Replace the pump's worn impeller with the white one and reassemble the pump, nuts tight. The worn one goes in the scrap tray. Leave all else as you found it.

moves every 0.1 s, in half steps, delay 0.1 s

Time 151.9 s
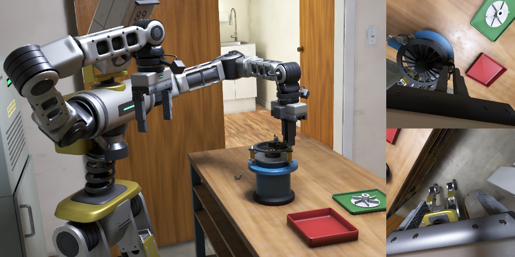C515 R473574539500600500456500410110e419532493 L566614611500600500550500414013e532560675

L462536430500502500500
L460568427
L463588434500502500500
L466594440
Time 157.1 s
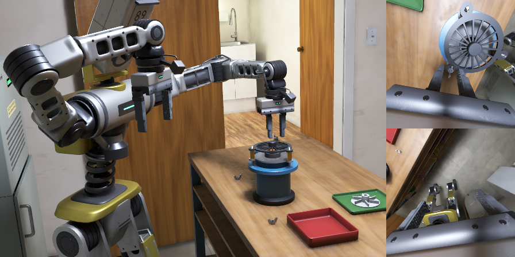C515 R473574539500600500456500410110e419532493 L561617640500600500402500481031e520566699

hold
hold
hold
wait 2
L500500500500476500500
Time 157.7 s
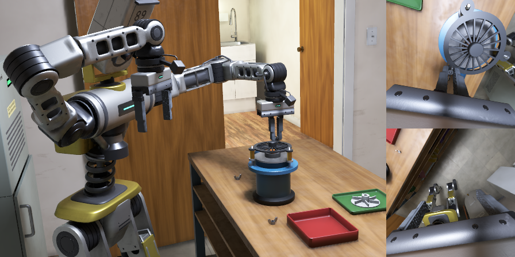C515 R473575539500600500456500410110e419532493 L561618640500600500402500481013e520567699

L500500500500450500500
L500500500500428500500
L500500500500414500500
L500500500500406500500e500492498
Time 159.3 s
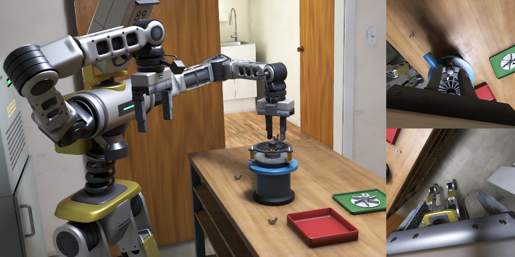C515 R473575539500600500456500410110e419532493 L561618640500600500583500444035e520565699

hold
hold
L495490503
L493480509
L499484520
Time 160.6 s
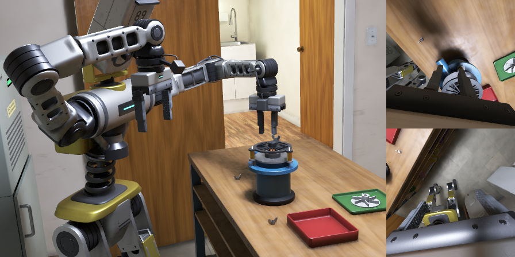C515 R473574539500600500456500410110e419532493 L555615647500600500583500444035e514567706

L482500461
L497498465
L514500474e518484476
L525500482e515488480
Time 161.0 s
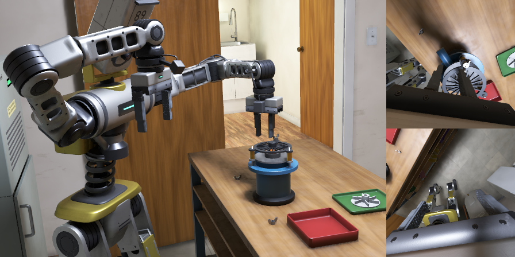C515 R473574539500600500456500410110e419532493 L553615640500600501583501444034e517566703

L528500488
L532500505
L531500523
L525500534
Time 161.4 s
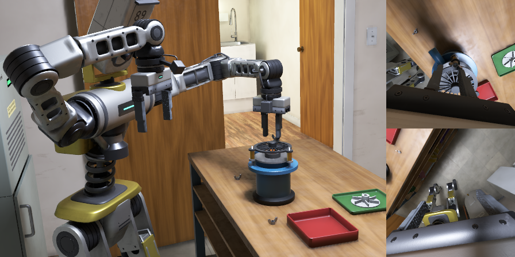C515 R473575539500600500456500410110e419532493 L558615639499600500583501444034e520564700

L518500539
L503500535
L486500526
L477500519
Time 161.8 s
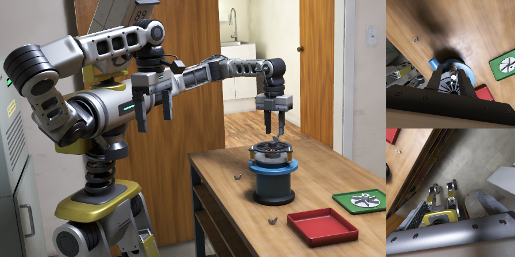C515 R473575539500600500456500410110e419532493 L561615646500600500583500444035e517566703

L472500510
L468500495
L469500479
L475500466
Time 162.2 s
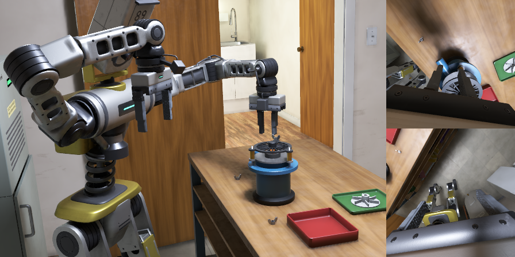C515 R473574539500600500456500410110e419532493 L555615647500600500583500444035e514567706

L482500461
L497498465
L512500472
L523500481
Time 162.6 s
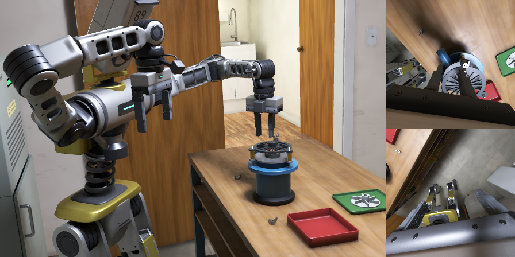C515 R473574539500600500456500410110e419532493 L553615640500600501583501444034e517566703

L528500488
L532498505
L531500521e498494502
L525500534
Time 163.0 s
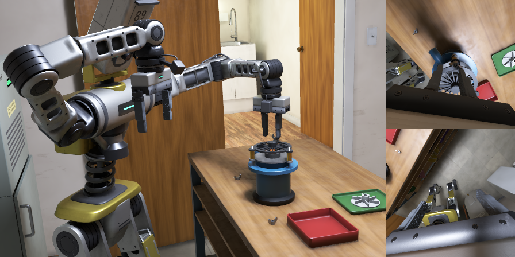C515 R473575539500600500456500410110e419532493 L558615639499600500583501444034e520565700

L518500539
L503500535
L488500527
L475500518
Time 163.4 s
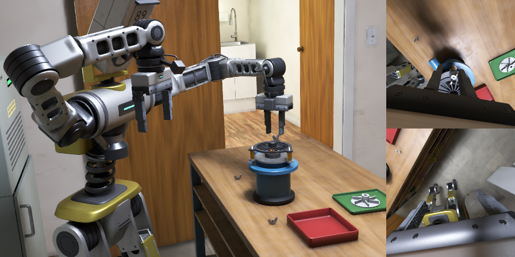C515 R473575539500600500456500410110e419532493 L561615646500600500583500444035e517565703

L470500510
L468500495
L469498479
L475498466
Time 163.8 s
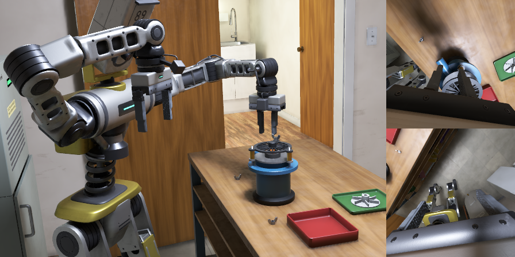C515 R473574539500600500456500410110e419532493 L555615647500600500583500444035e514566706

L482500461
L497500465
L514500474
L525500482
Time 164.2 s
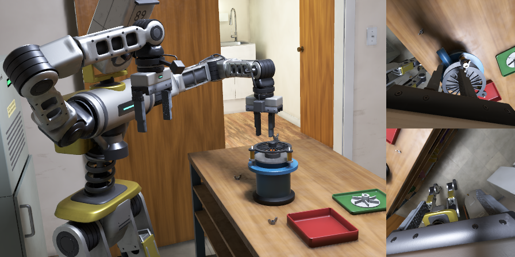C515 R473574539500600500456500410110e419532493 L553614640500600501583500444034e517565703

L528500486
L532500503
L531500523
L525500536
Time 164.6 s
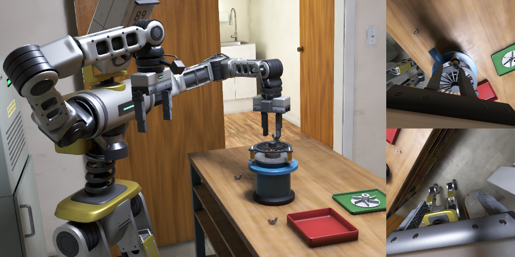C515 R473575539500600500456500410110e419532493 L558614639499600500583501444034e520565700

L518500539
L501500533
L486500526
L477500519
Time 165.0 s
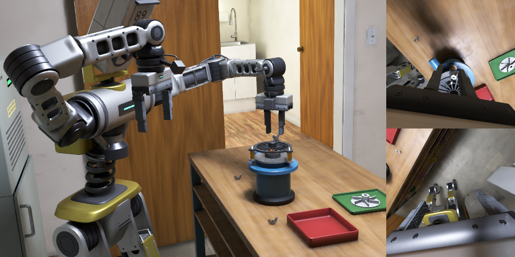C515 R473575539500600500456500410110e419532493 L561614646500600500583500444035e517566703

L472500512
L468498495
L469498479
L475498466e510488487
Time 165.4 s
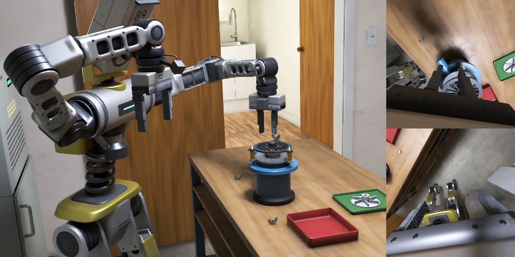C515 R473574539500600500456500410110e419532493 L555614647500600500583500444035e514567706

L482500461
L497500465
L512500473
L523500481
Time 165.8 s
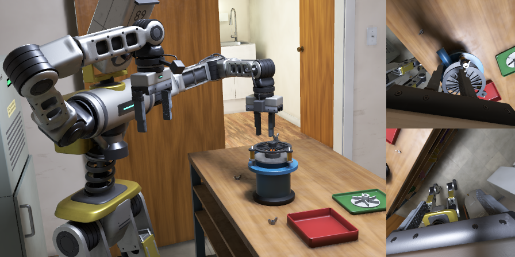C515 R473574539500600500456500410110e419532493 L553614640500600501583501444034e517565703

L528500486
L532500503
L529500521
L517500519
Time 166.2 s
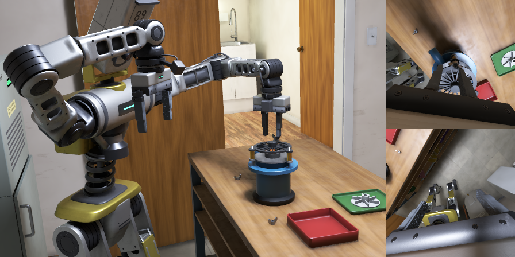C515 R473575539500600500456500410110e419532493 L559614639500600500583500444035e520564700

hold
hold
hold
L505500497500542500500
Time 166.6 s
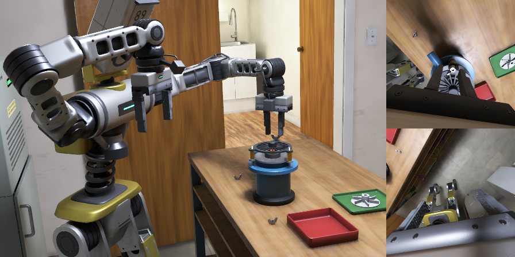C515 R473575539500600500456500410110e419532493 L560614641500600500583500444035e519565700

L509502495500582500500
L507510497500598500500
L502518498500594500466e503500496
L500514500500560500500
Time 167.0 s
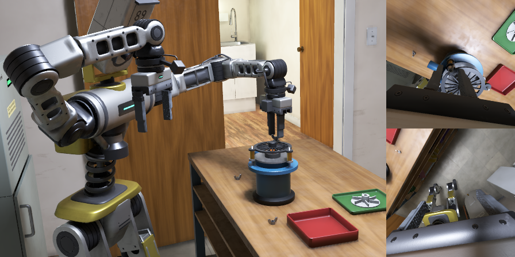C515 R473575539500600500456500410110e419532493 L561616640500600500539500408035e520565699

hold
hold
hold
L500500500500500500500
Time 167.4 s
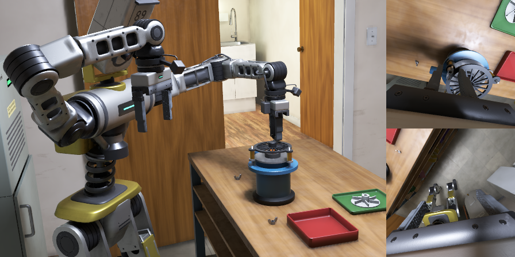C515 R473574539500600500456500410110e419532493 L561617640500600500523500403020e520565699

hold
hold
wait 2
L500498500500484500500
L500496500500470500500
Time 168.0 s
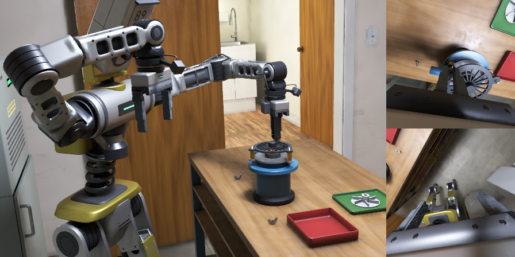C515 R473574539500600500456500410110e419532493 L561617640500600500524500403013e520565699

L500494500500464500500
L500494500500466500500
L500496500500478500500
hold
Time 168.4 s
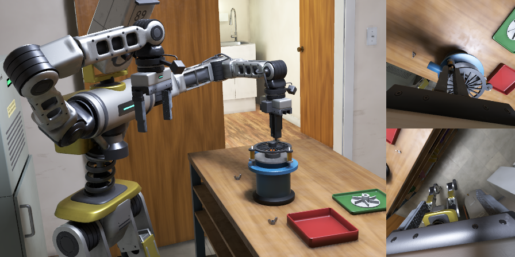C515 R473575539500600500456500410110e419532493 L561616640500600500547500412013e520565699

hold
L500492500
L504486503
L521490519
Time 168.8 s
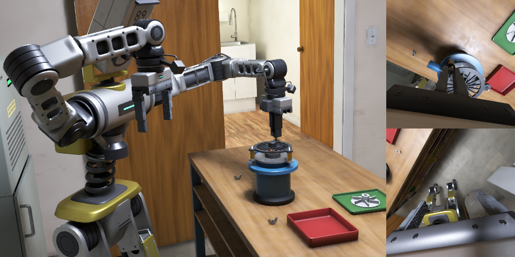C515 R473575539500600500456500410110e419532493 L561614640500600500548500412013e520565699

L538504540
L549538552
L551570552
L547590548
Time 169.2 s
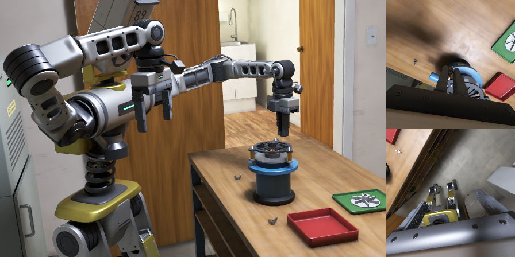C515 R473574539500600500456500410110e419532493 L570619649499600500548501412013e520566700

L542594543
L538598540e505518493
L537600538
L533596533
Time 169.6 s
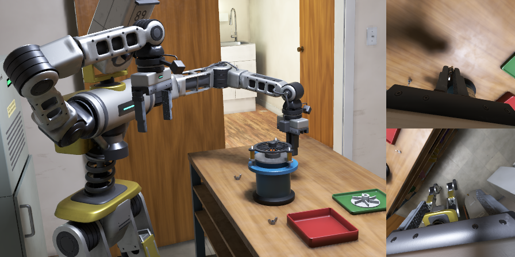C515 R473575539500600500456500410110e419532493 L579640658499600500548501412013e521571699

L530588531
L523564522
L514540514
L505518505
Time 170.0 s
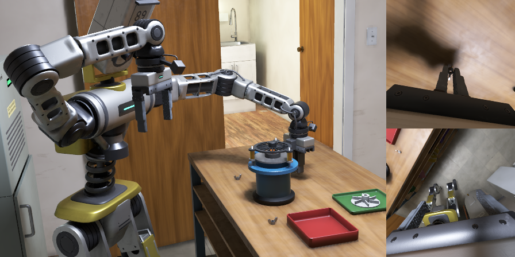C515 R473574539500600500456500410110e419532493 L585657664499600500548501412013e524577695

L502506502
hold
hold
L498510498
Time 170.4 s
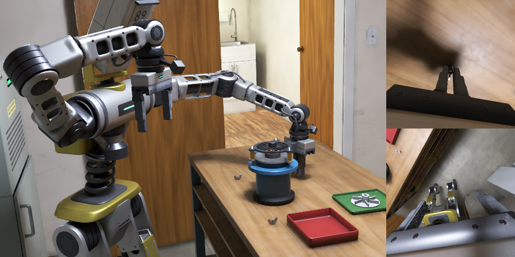C515 R473574539500600500456500410110e419532493 L585658665500600500548500412013e524578694

L498518498
L498518500
L500512500500498500518
hold
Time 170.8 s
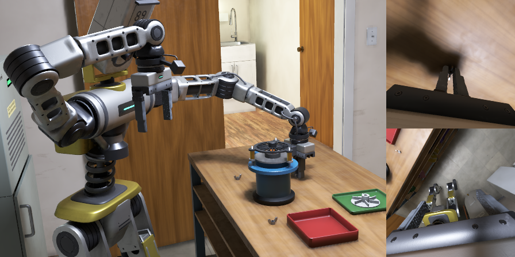C515 R473575539500600500456500410110e419532493 L585661664500600500548500412013e525579693

hold
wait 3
L500494500
L500488500
L500476500
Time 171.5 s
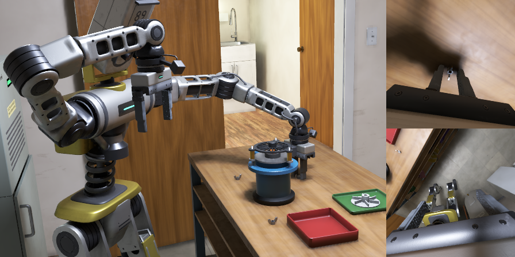C515 R473575539500600500456500410110e419532493 L585661664500600500549500413031e525580693

L498462498500500500515
L488434484
L478408470
L470392459
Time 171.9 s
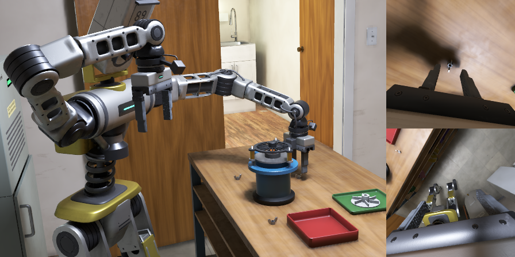C515 R473575539500600500456500410110e419532493 L584652663500600500549500413046e523576696

L465390452
L458394443
L453400436e501462494
L446412425
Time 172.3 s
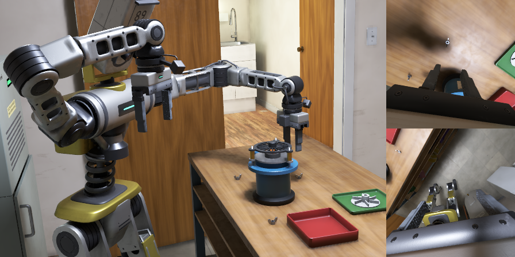C515 R473575539500600500456500410110e419532493 L576629653500600500549500413046e521569699

L441424418
L436446412
L434466411
L448488429
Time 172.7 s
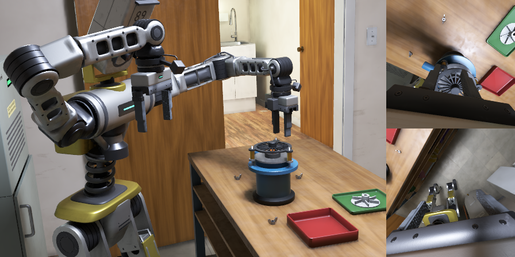C515 R473574539500600500456500410110e419532493 L564612635500600500549500413046e523563695

L467502453
L485506478
hold
hold
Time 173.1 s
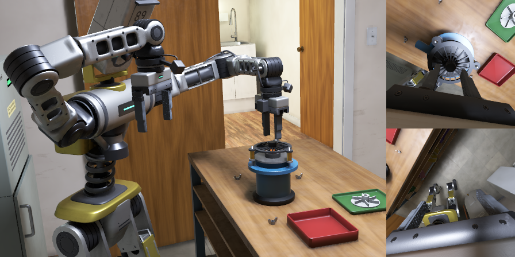C515 R473575539500600500456500410110e419532493 L556611624500600501549500413046e526561690

L500508500498502500500
L500516500
L500524500
L500528500
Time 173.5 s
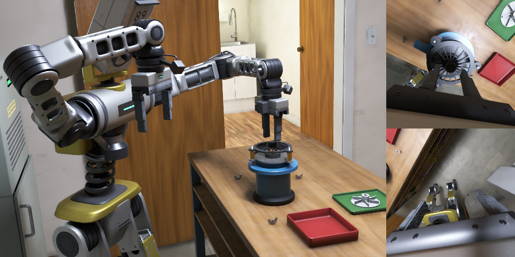C515 R473574539500600500456500410110e419532493 L556613624500600500548500412046e526562690

L500522500
L500514500500500500460
L502506500500500500460
L500502502500500500460
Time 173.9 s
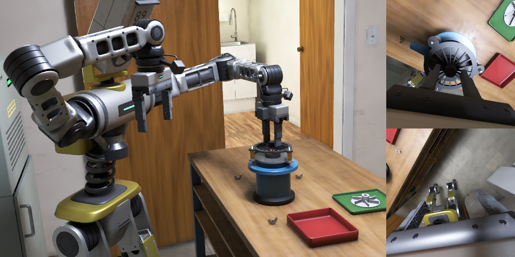C515 R473574539500600500456500410110e419532493 L556617624500600500548500412046e526564690

L500500500
hold
hold
L500500500500500500475
